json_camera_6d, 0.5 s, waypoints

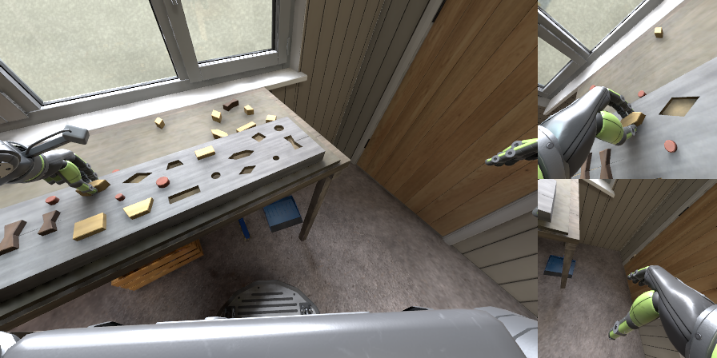R 459 8 331, 0 62 78, 12 -78 62, 96, tips 15 -12 123, 21 106 124, 4 106 125, -13 107 122, -28 104 102. L -437 16 439, -1 62 78, 59 64 -50, 16, tips 15 -31 124, 24 -62 125, 6 -62 125, -10 -42 56, -22 -42 51. Base. Head -2 51. Camera 424, 0 -63 -78
{"right": {"position": [0.459, 0.008, 0.331], "rotation": [-0.992, -0.098, 0.074, 0.123, -0.779, 0.615], "gripper": 0.096, "thumb": [0.015, -0.012, 0.123], "index": [0.021, 0.106, 0.124], "middle": [0.004, 0.106, 0.125], "ring": [-0.013, 0.107, 0.122], "little": [-0.028, 0.104, 0.102]}, "left": {"position": [-0.437, 0.016, 0.439], "rotation": [0.811, -0.455, 0.367, 0.585, 0.637, -0.501], "gripper": 0.016, "thumb": [0.015, -0.031, 0.124], "index": [0.024, -0.062, 0.125], "middle": [0.006, -0.062, 0.125], "ring": [-0.010, -0.042, 0.056], "little": [-0.022, -0.042, 0.051]}, "base": [0.000, 0.000, 0.000], "head": [-0.041, 0.893]}

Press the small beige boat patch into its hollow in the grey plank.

{"right": {"position": [0.459, 0.008, 0.332], "rotation": [-0.992, -0.098, 0.073, 0.122, -0.778, 0.616], "gripper": 0.096, "thumb": [0.015, -0.012, 0.123], "index": [0.021, 0.106, 0.124], "middle": [0.004, 0.106, 0.125], "ring": [-0.013, 0.107, 0.122], "little": [-0.028, 0.104, 0.102]}, "left": {"position": [-0.436, 0.023, 0.447], "rotation": [0.811, -0.454, 0.368, 0.585, 0.635, -0.505], "gripper": 0.001, "thumb": [0.018, -0.053, 0.115], "index": [0.022, -0.050, 0.121], "middle": [0.006, -0.051, 0.120], "ring": [-0.010, -0.042, 0.056], "little": [-0.021, -0.041, 0.051]}, "base": [0.000, 0.000, 0.000], "head": [-0.041, 0.893]}
